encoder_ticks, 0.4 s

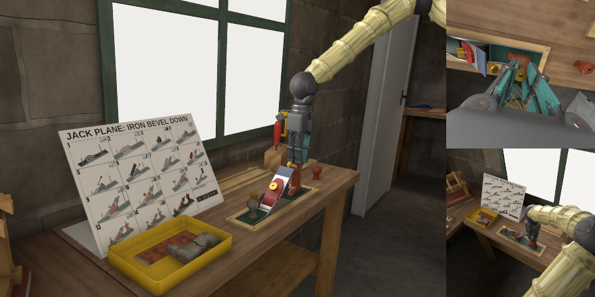R joints 140 41 15 106 -57 -51 -116, 706 -397 133, 0 0 -100, -58 -81 0, 19. Torso joints 681. Base. Camera 773 658 426, 17 -95 -26, -98 -18 3
3640,2512,2221,3255,1399,1467,733,19,681,0,0,2048

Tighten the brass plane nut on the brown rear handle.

3665,2412,2123,3257,1532,1552,1238,9,681,0,0,2048
